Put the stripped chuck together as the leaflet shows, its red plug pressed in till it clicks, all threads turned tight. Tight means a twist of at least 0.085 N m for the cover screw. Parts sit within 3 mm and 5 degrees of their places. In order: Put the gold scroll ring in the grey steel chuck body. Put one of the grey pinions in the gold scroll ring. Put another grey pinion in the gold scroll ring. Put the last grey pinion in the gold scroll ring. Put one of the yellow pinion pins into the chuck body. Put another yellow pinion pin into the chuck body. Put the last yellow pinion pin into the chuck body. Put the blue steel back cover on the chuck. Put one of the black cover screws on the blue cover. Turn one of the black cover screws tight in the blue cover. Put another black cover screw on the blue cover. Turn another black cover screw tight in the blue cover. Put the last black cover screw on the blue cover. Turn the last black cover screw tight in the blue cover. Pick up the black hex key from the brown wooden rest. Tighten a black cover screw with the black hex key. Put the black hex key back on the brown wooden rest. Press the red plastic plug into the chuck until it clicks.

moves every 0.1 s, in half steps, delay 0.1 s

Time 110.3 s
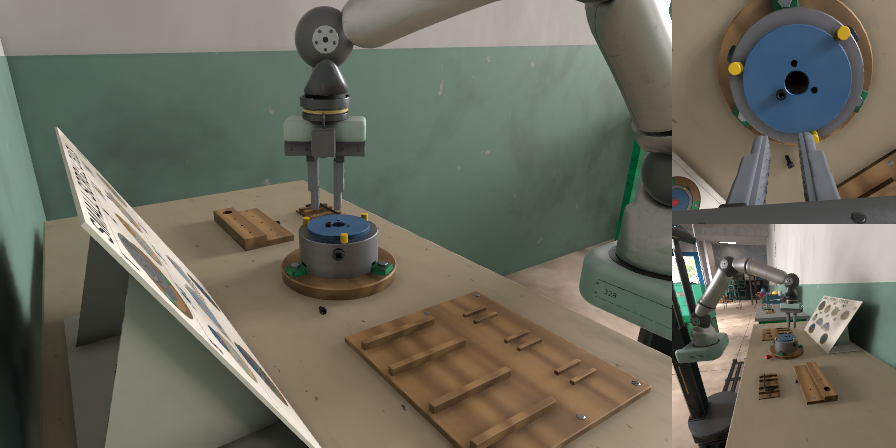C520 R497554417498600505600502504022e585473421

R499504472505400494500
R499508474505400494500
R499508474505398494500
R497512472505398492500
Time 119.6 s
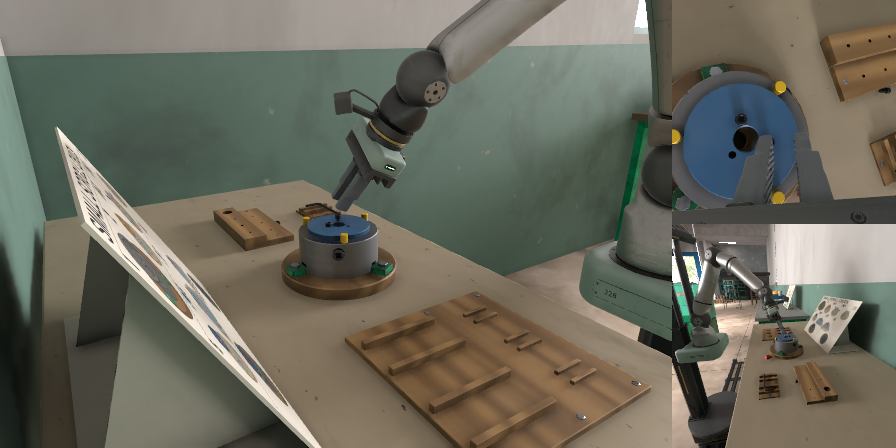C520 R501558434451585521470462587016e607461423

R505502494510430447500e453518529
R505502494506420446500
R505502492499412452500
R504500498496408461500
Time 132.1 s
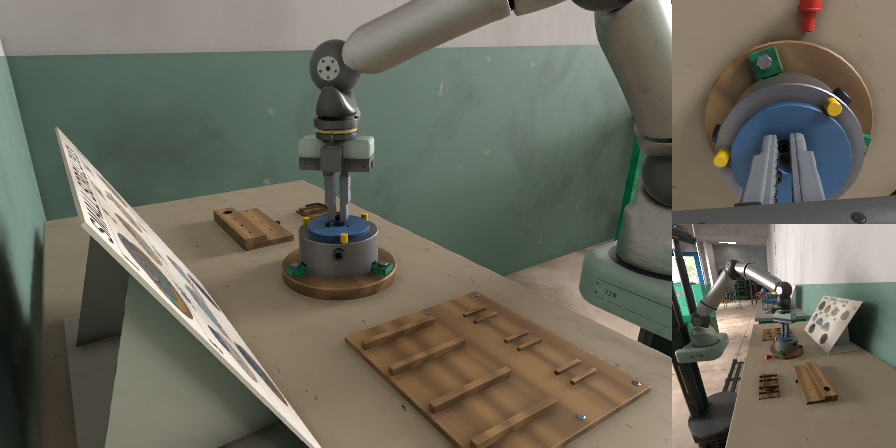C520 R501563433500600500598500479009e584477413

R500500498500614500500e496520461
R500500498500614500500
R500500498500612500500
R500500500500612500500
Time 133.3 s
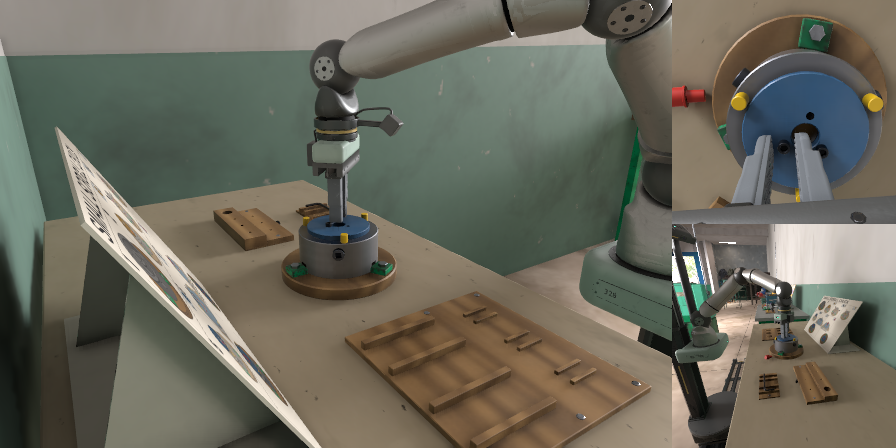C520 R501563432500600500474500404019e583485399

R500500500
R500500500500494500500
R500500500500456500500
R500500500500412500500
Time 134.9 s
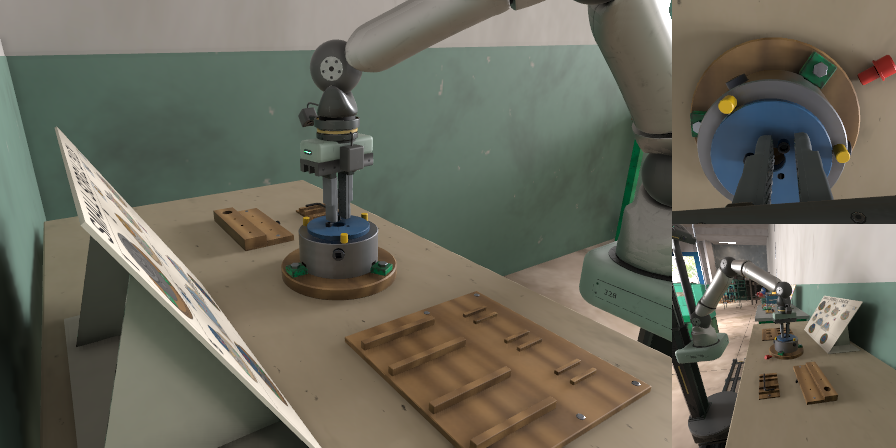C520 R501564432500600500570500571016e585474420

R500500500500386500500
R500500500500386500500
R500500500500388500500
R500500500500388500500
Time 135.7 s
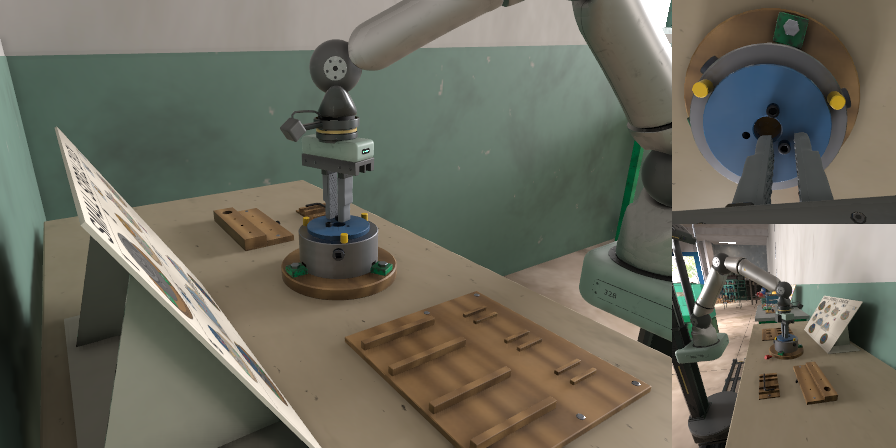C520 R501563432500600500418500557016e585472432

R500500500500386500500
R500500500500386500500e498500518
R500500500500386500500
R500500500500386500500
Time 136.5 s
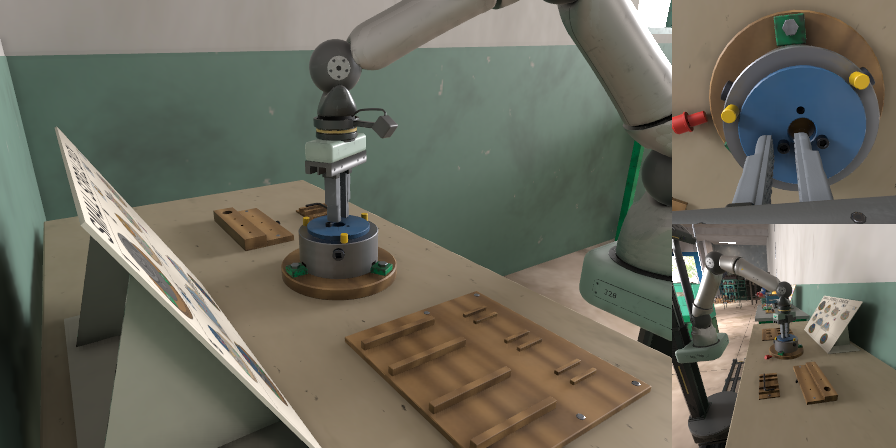C520 R501563432500600500458500409016e584472443

R500500500500430500500
R500500500500474500500
hold
R500500500
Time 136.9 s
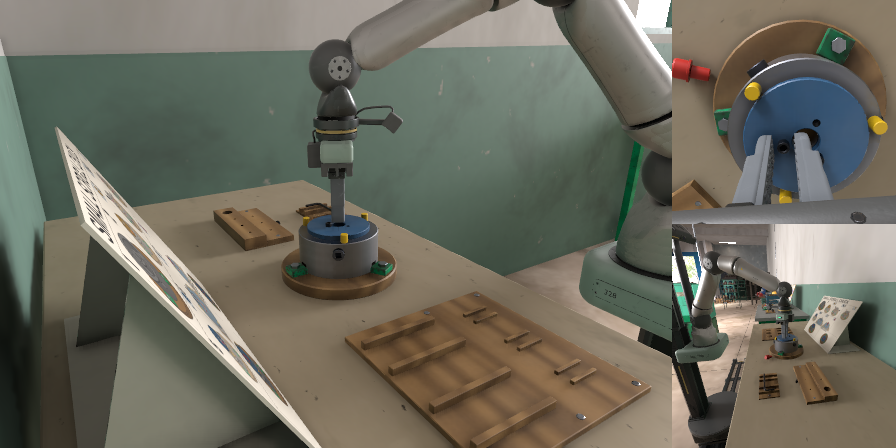C520 R501563432500600500500500400016e584473446

R500500500500502500484
hold
hold
hold
R500500500500504500500
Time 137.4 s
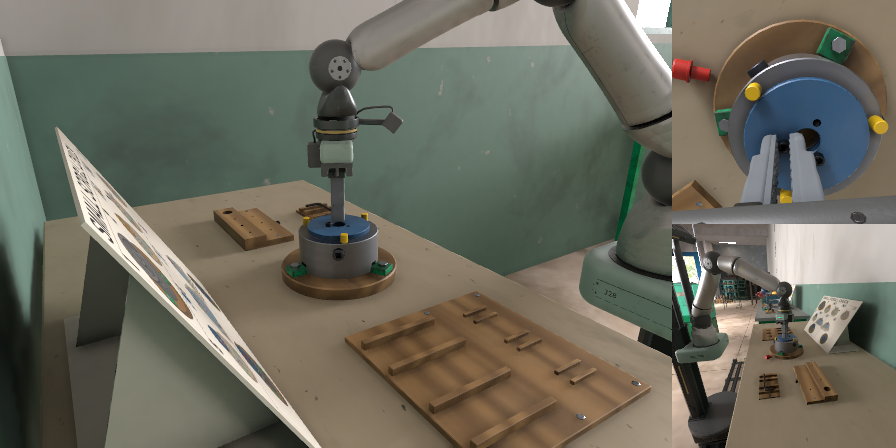C520 R501563433500600500499500400009e584473446

R500500500500544500500
R500500500500588500500
R500500500500610500500
R500500500500614500500
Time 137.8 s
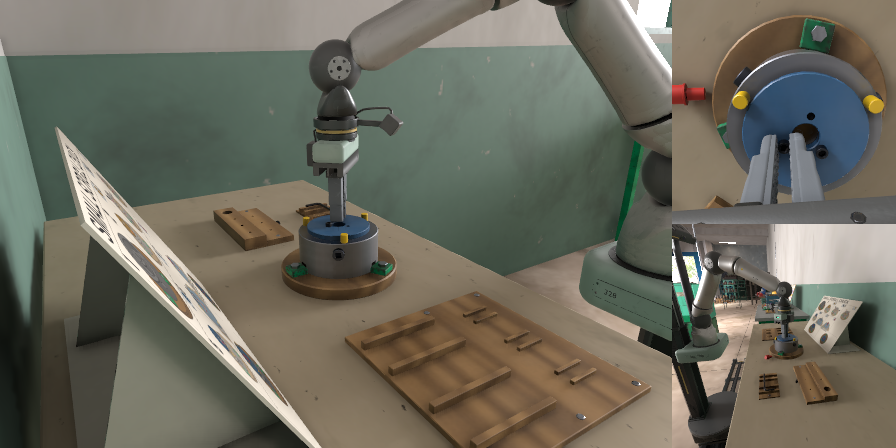C520 R501563433500600500466500406009e584472444

R500500500500614500500
R500500500500612500500
R500500500500612500500
R500500500502614500500
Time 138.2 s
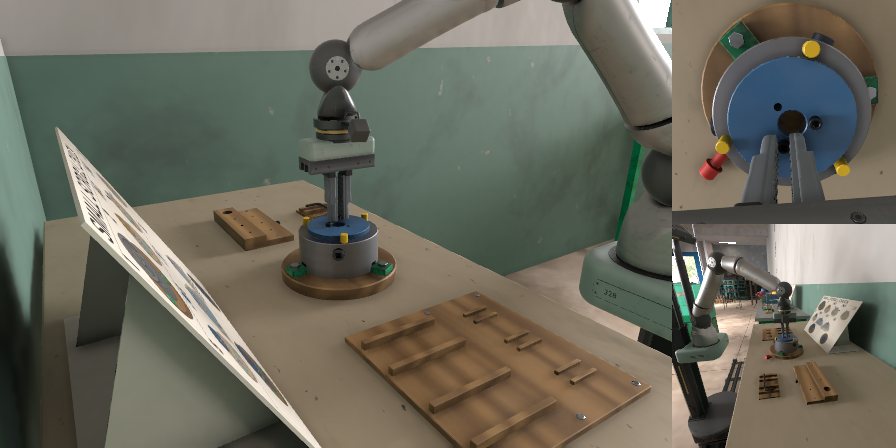C520 R501564433500600500406500465009e585472439

R500500500502614500500
R500500500500614500500
R500500500500614500500
R500500500500614500500
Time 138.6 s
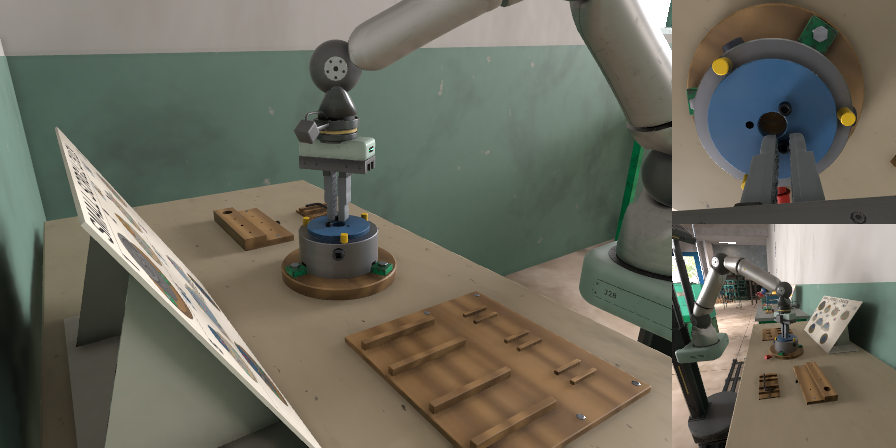C520 R501564433500600500413500550009e585472433

R500500500500614500500
R500500500500614500500
R500500500500614500500e500504466
R500500500500612500500
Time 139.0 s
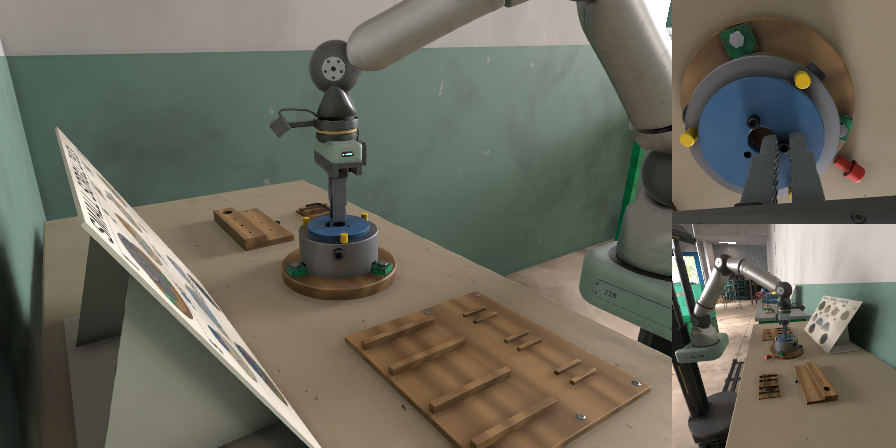C520 R501564433500600500482500598009e585472428

R500500500500612500500
R500500500500614500500
R500500498500614500500
R500500498500614500500
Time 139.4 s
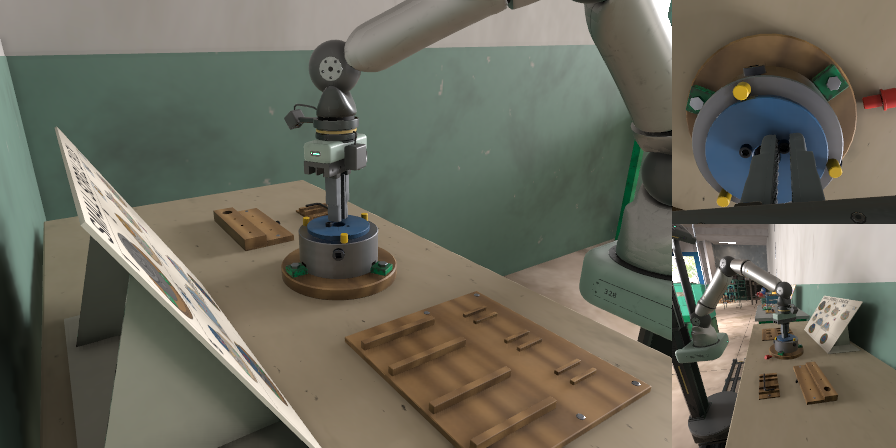C520 R501564433500600500564500577009e585474421

R500500498500614500500
R500500500500612500500
R500500500500612500500
R500500498500614500500
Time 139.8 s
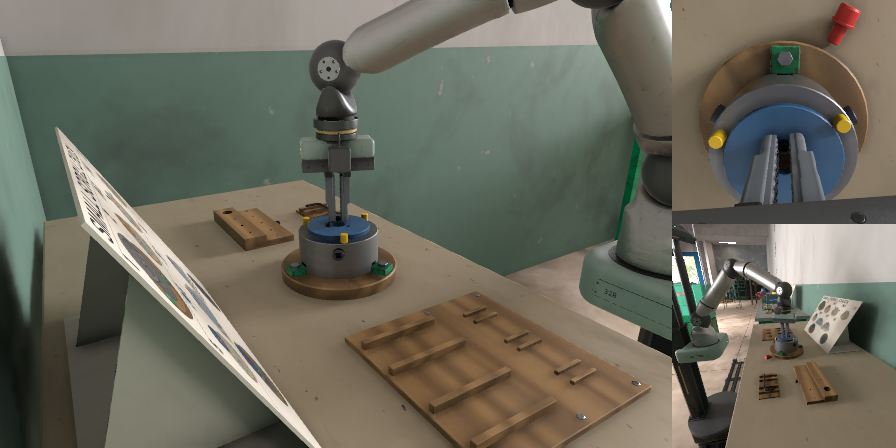C520 R501564433500600500599500511009e584476414

R500500498500614500500
R500500498500612500500e496520461
R500500500500614500500
R500500500502614500500
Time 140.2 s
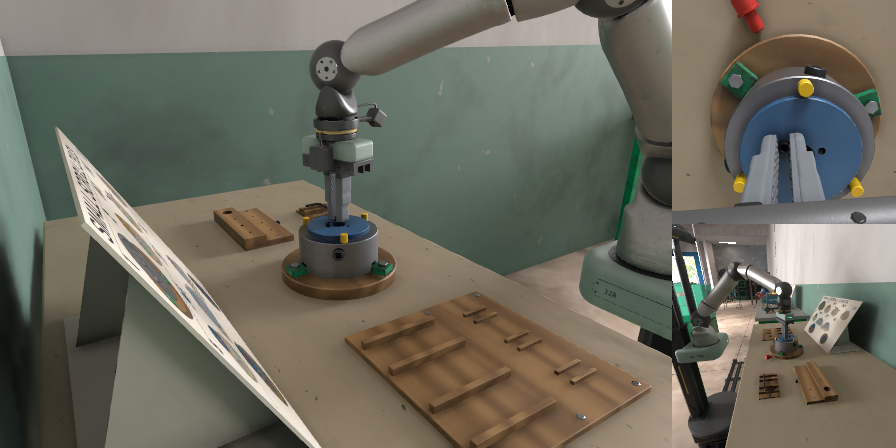C520 R501564433500600500565500424009e584479407

R500500500502614500500
R500500500500608500500
R500500500500570500500
R500500500500524500500
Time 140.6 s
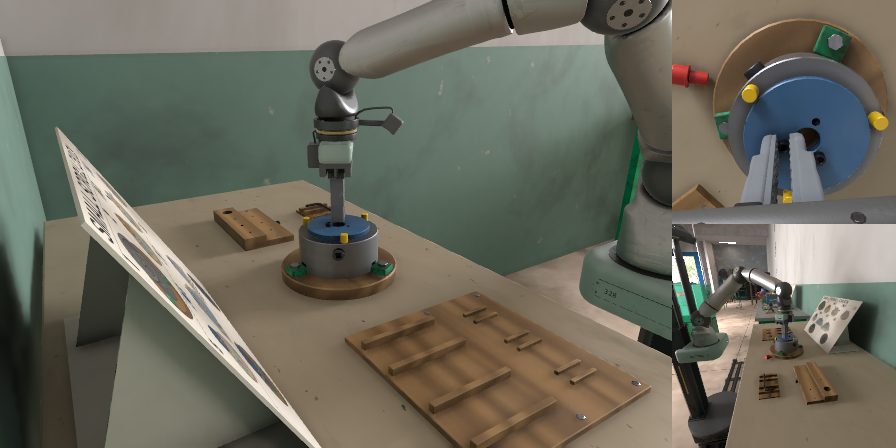C520 R501564433500600500485500401009e582484400

R500500500500504500500
hold
R500500500500500500510
R500500500500500500507
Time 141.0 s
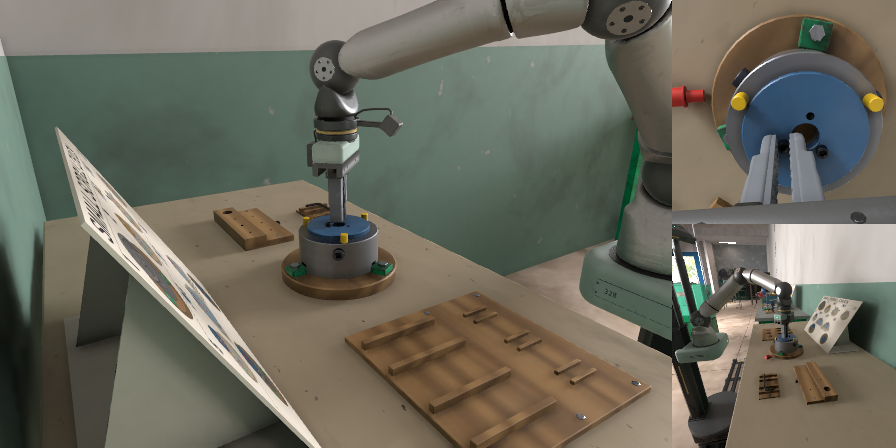C520 R501564433500600500474500403009e582485399

R500500500500494500500
R500500500500456500500
R500500500500414500500
R500500500500394500500
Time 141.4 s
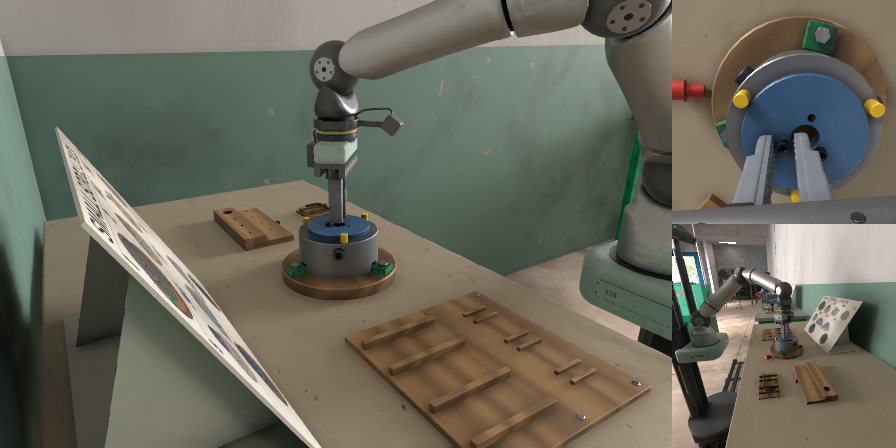C520 R501564432500600500488500401016e583484400

R500500500500388500500
R500500500500388500500
R500500500500390500500
R500500500500390500500
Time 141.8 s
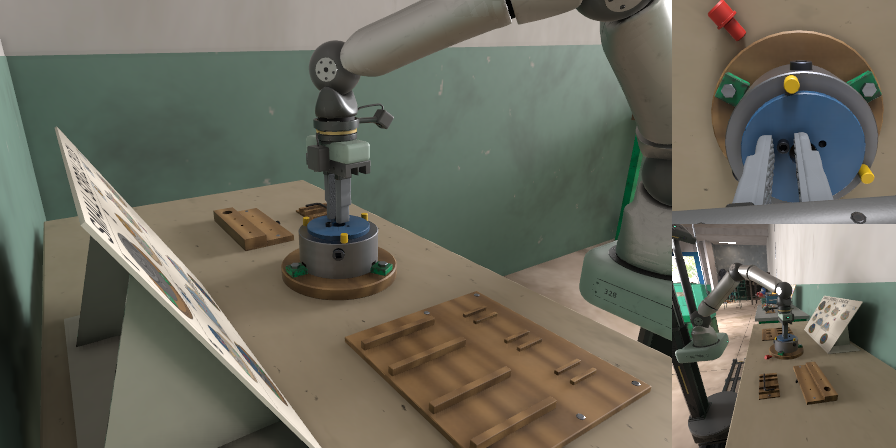C520 R501564432500600500565500424016e584479407

R500498500500388500500
R502500500500388500500e503490526
R500500500500388500500
R500500500500390500500
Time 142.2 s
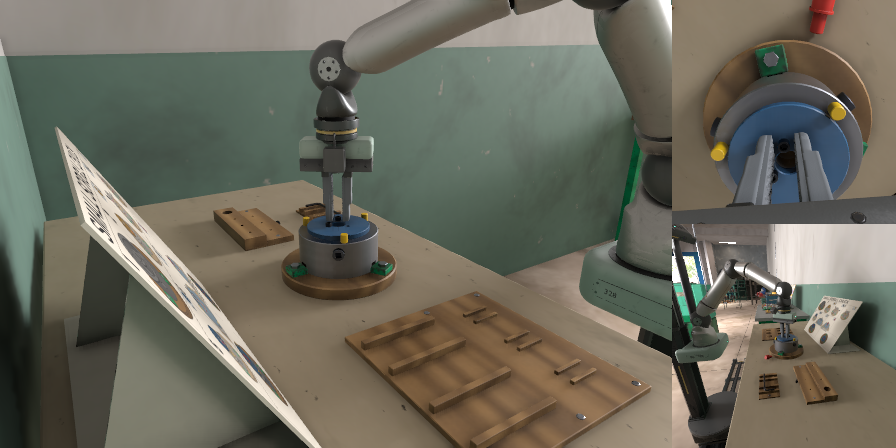C520 R501564432500600500600500500016e585476414

R500498502500390500500
R500500500500388498500
R500500500500388498500
R500500500500388500500
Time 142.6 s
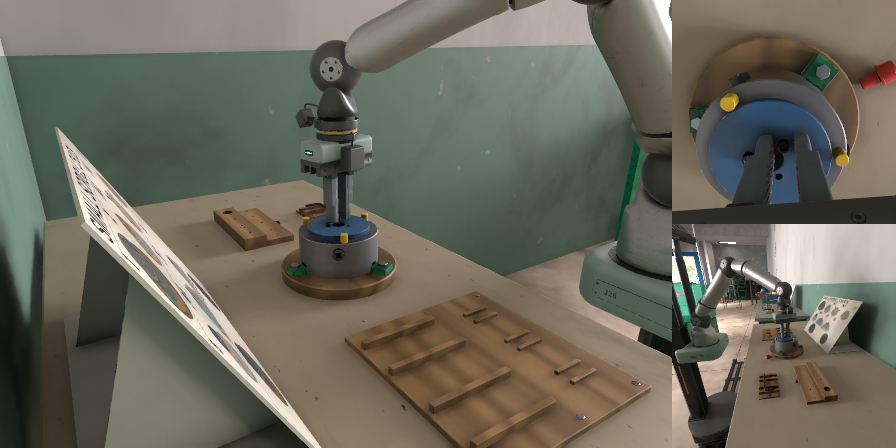C520 R501564432500600500566500575016e585474421

R500500500500390500500
R500500500500390500500
R500500500500388500500
R500500500500388500500
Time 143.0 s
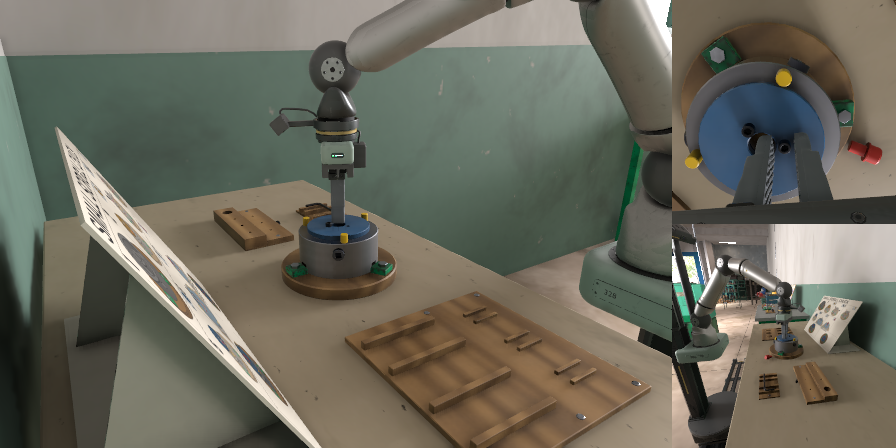C520 R501564433500600500487500599016e585473427

R500500498500390500500
R500500500500390500500
R500500500500388500500
R500500500500388500500
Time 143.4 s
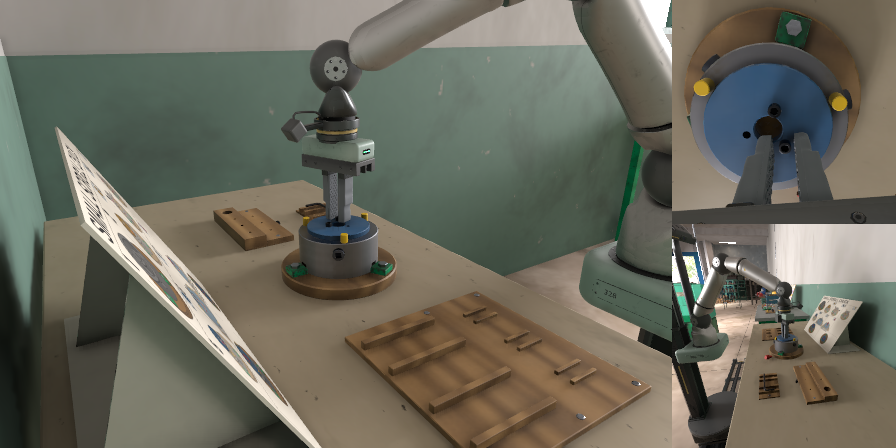C520 R501564432500600500423500564016e585472433

R500500500500390500500
R500500500500390500500
R500500500500388500500
R500500500500388500500e498500518
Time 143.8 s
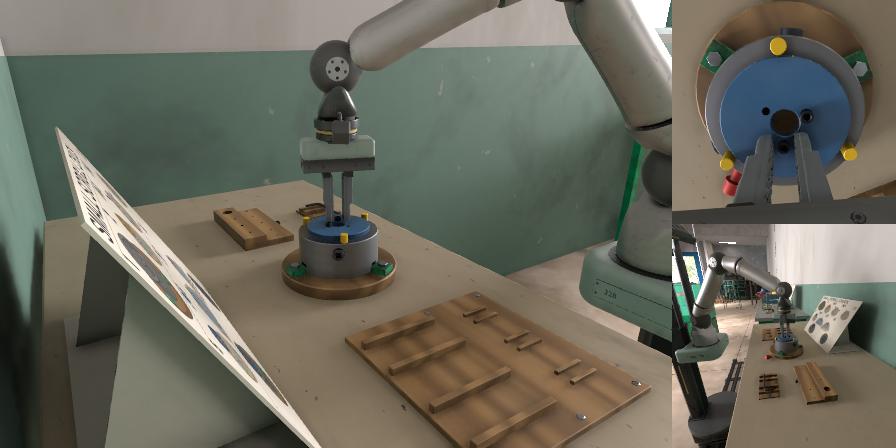C520 R501564432500600500404500474016e585472439

R500502500500388500500
R500502500500388500500
R500500502500394500500
R500500500500432500500
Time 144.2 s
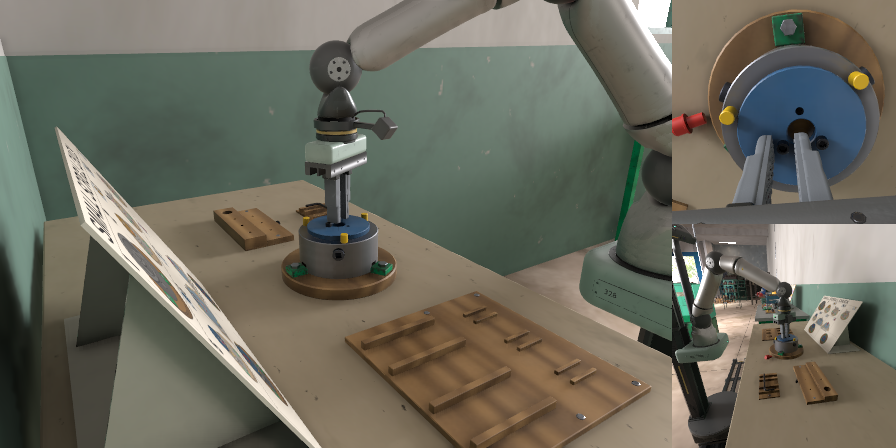C520 R501564432500600500457500410016e584472443

R500500498500476500500
hold
hold
R500500500500500500484
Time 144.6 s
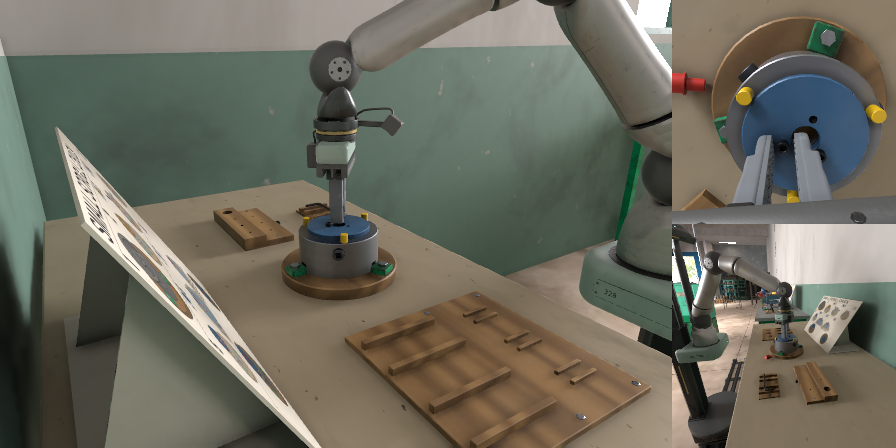C520 R501564432500600500487500401016e584472446

hold
hold
hold
R500500500500522500500
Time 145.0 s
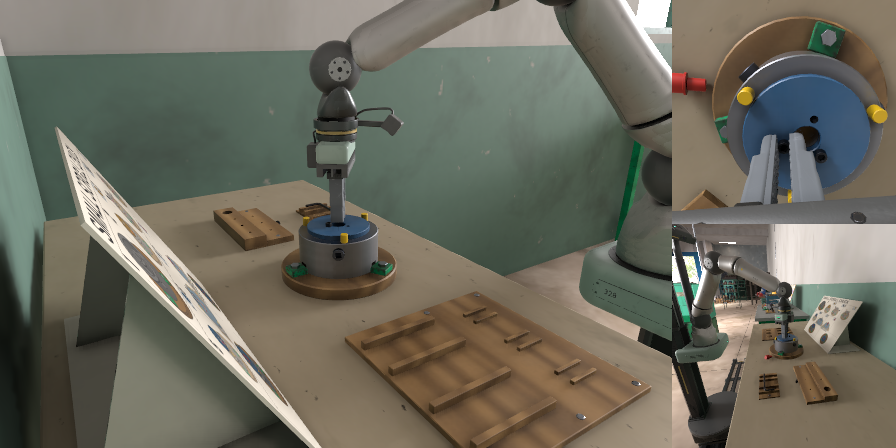C520 R501564433500600500487500401008e584472446

R500500500500568500500
R500500500500600500500
R500500498500610500500
R500500498500610500500
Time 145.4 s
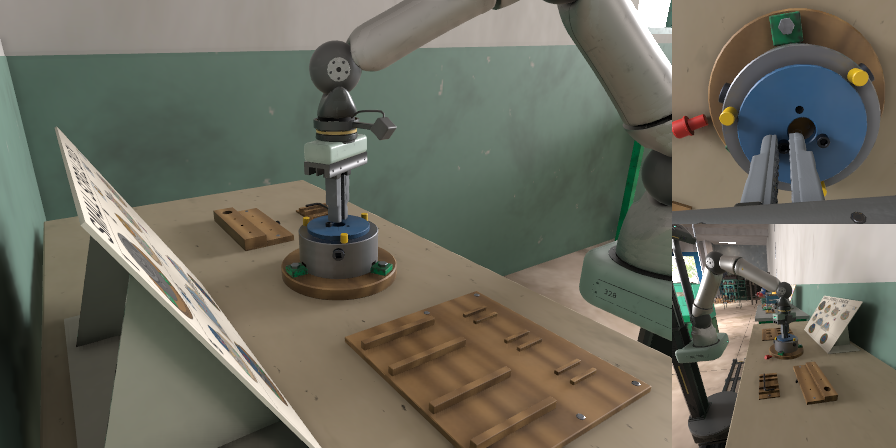C520 R501564433500600500437500423008e584472443

R500500500500610500500
R500500500500612500500
R500500500500612500500
R500500498500610500500
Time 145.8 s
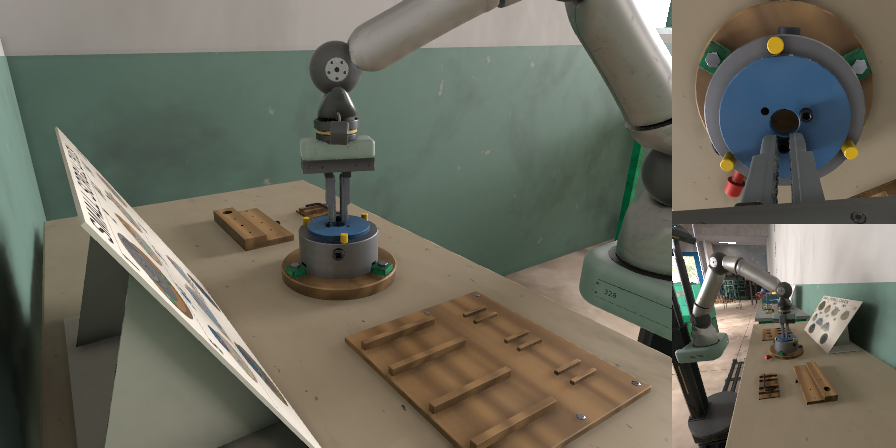C520 R501564433500600500400500497008e585472437

R500500498500610500500
R500500498500612500500
R500500500500612500500
R500500500500612500500
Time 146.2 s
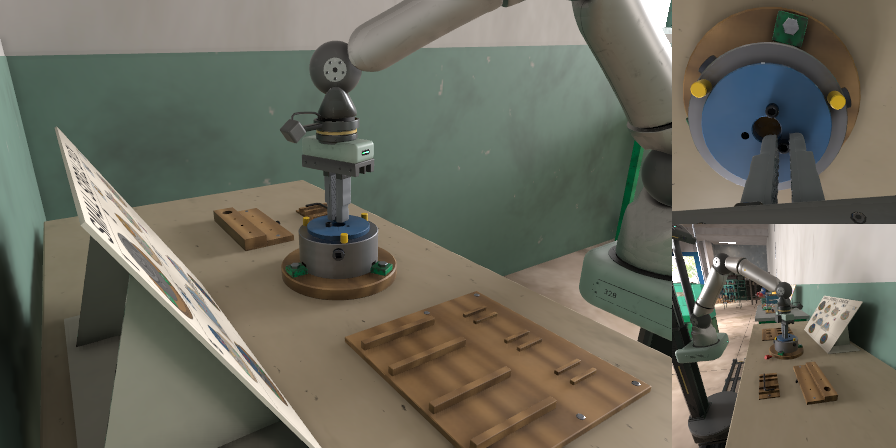C520 R501564433500600500424500566008e585472432

R500500498500610500500
R500500498500610500500
R500500498500612500500
R500500500500612500500
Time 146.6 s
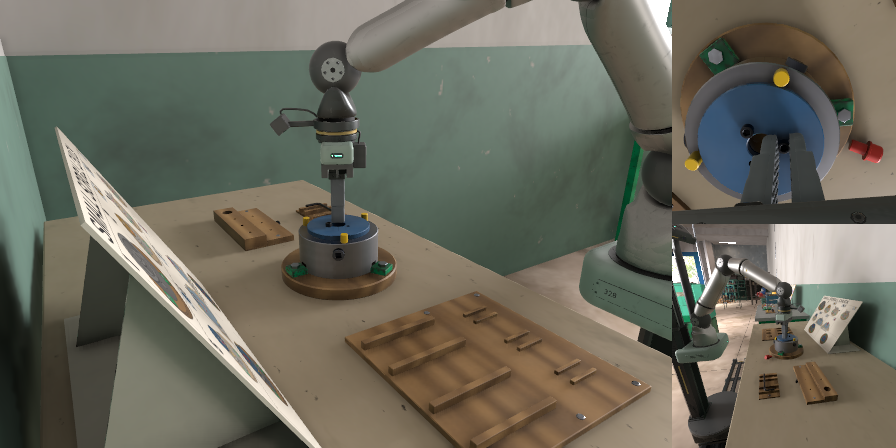C520 R501564433500600500510500599008e585473426

R500500500500612500500e500508466
R500500500500612500500
R500500500500610500500
R500500500500610500500
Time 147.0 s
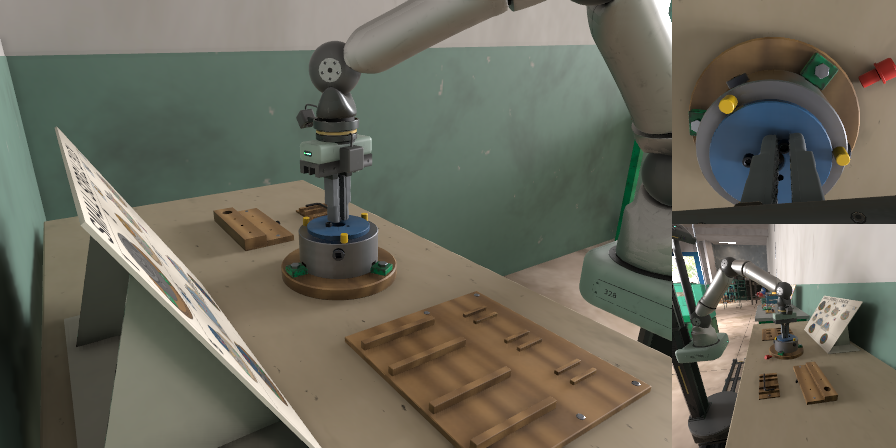C520 R501564433500600500582500557008e585474419

R500500500500610500500
R500500500500610500500
R500500500500612500500
R500500500502612500500
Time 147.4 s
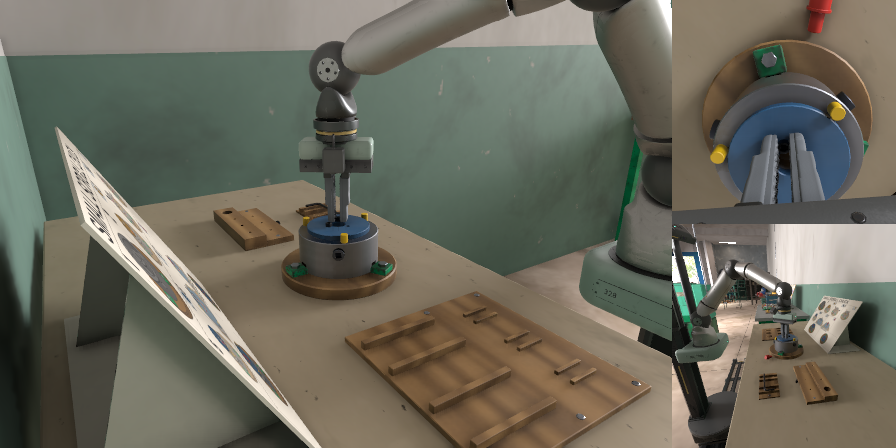C520 R501564433500600500597500476008e584477413

R500500500502612500500
R500500500500610500500
R500500500500610500500
R500500500500612500500e496524461
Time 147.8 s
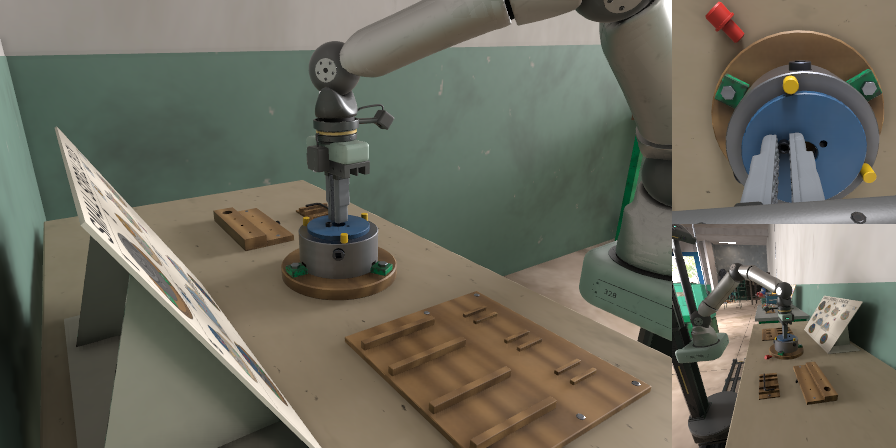C520 R501564433500600500546500411008e583480406

R500500500500612500500
R500500500502590500500
R500500500502546500500
hold
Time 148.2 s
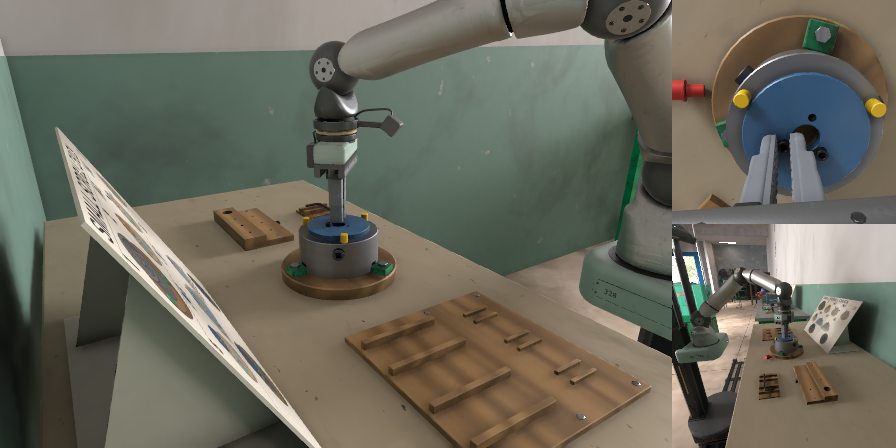C520 R501564433500600500476500403009e582485399

hold
R500500498500500500520
hold
hold
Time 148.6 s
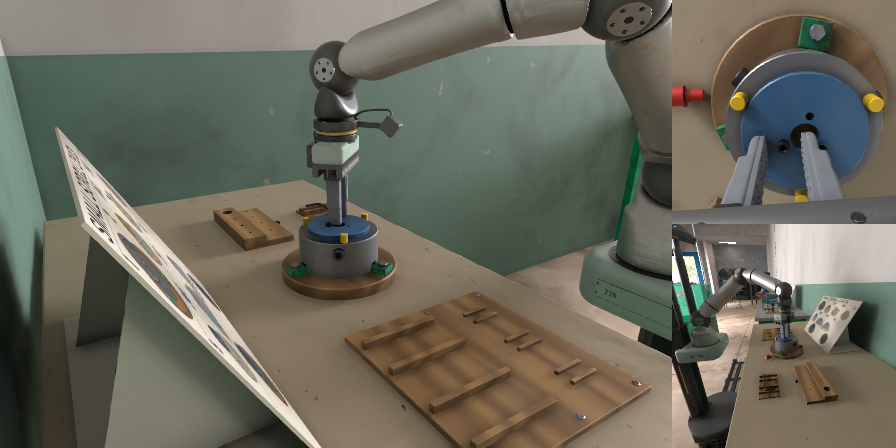C520 R501564432500600500474500403026e582485399

R500500500
R500498500498498500500
R500482502498494500500
R498462504500484500500
R492464515500458500500
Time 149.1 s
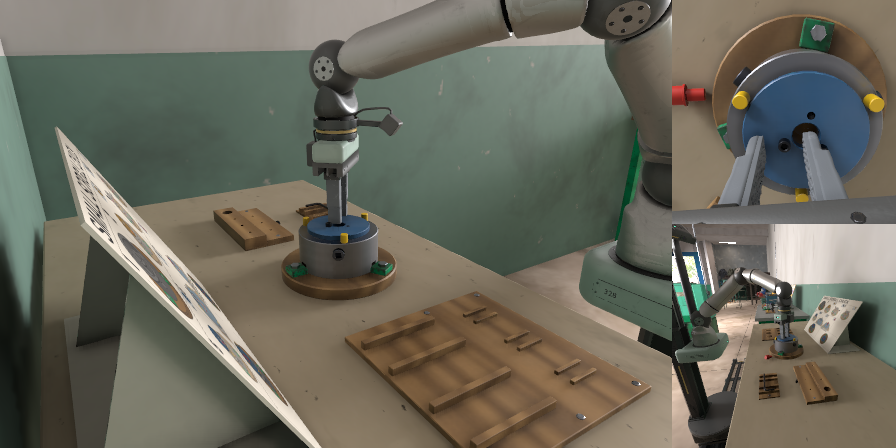C520 R501563433500600500476500403029e582485399

R485478527500428500500
R480488536500410500500
R478494538500400500500
R475500544500396500500
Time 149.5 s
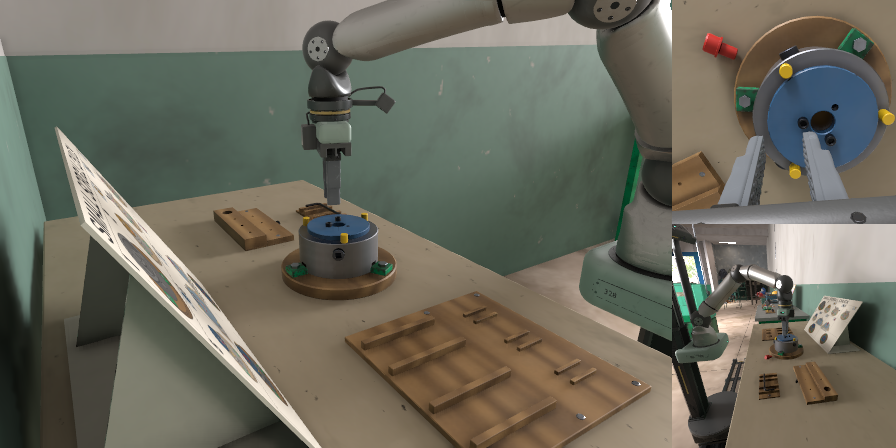C520 R498557438500600500524500403029e581482407

R473506547500396500500
R470508553500398500500
R468510555500398500500
R468514557500396500500e468522553
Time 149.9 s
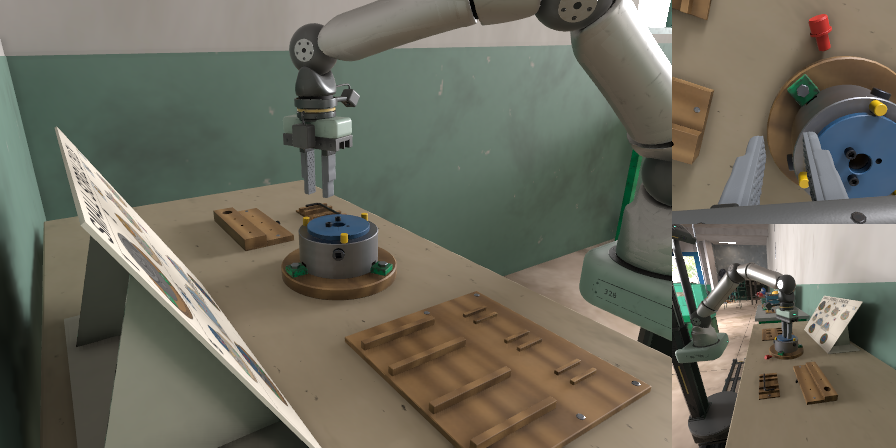C520 R492558448500600500586500449029e576482419

R466516559498396500500e468526553
R466516559498398500500
R468516561500398500500
R468518559500396502500
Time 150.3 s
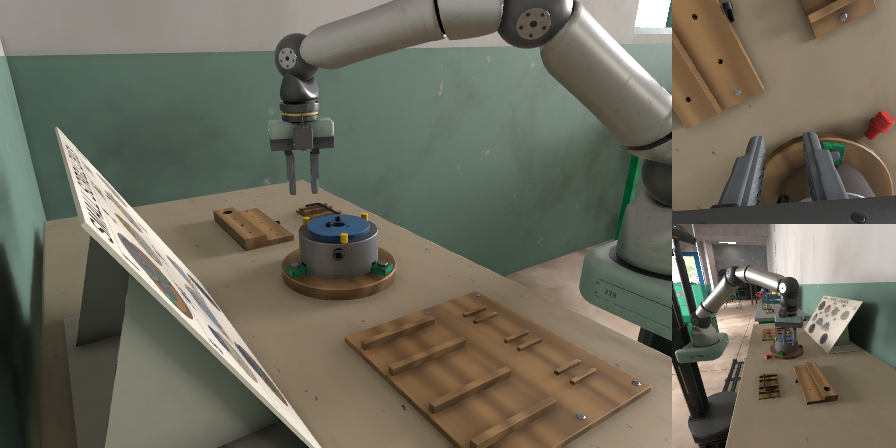C520 R484561461500600500597500526029e568488431

R468520555500398502500
R470522553500398500500
R471522549500396500500
R473522545500396502500
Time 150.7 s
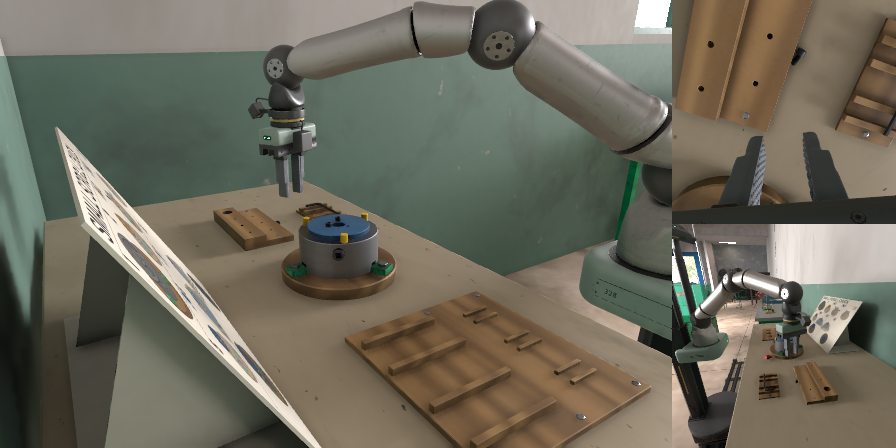C520 R477565474500600500550500587029e562496444

R478524540500398502500
R480526534500406500500
R483530528502418500500
R490536519500444500500
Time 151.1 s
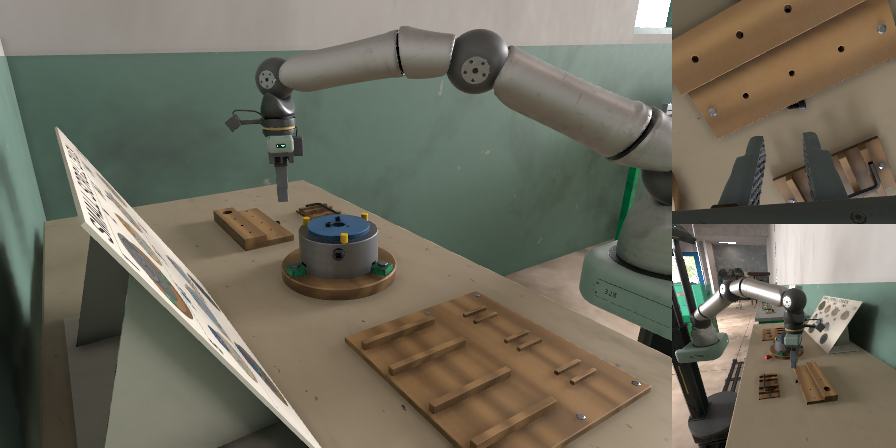C520 R472570483500600499476501597029e558506455

R495538510500472500500
R498528504500488500500
hold
hold
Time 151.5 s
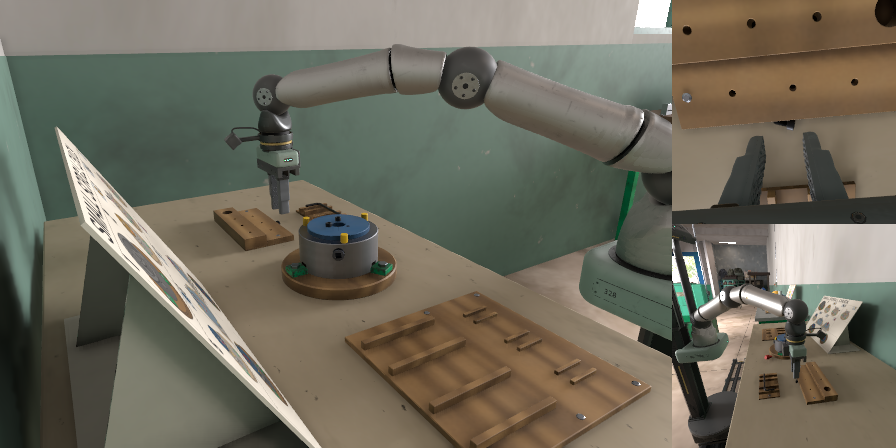C520 R470578485500600500450501586029e556511458

hold
R502518502
R502536504502502502500
R500538502
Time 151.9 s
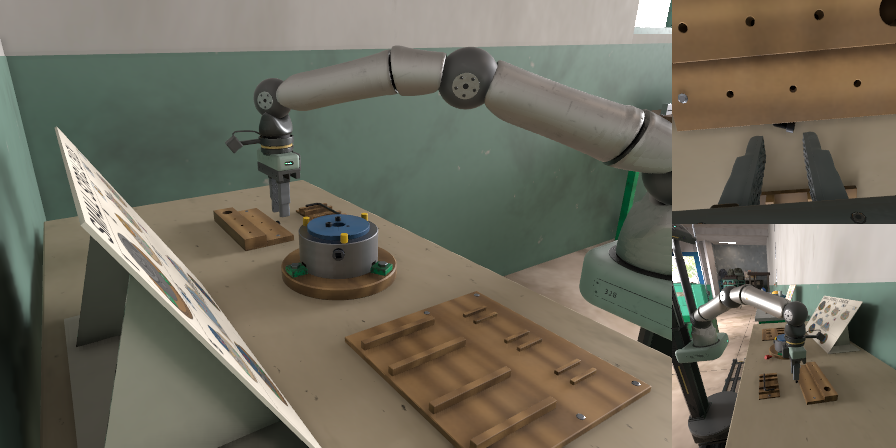C520 R470580486500600500450500587029e556511458

R498528498500500500500
R498518498
R498506500
hold
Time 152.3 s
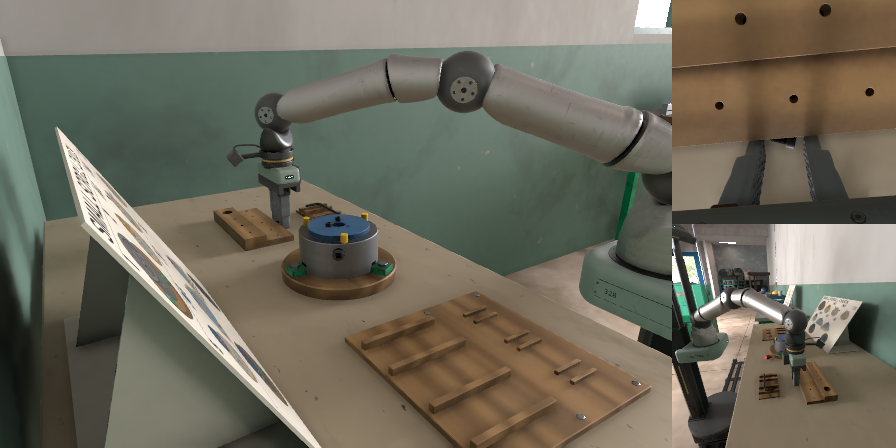C520 R470586486500600500450500587029e555513458

hold
R500500500500500500471
hold
hold
hold
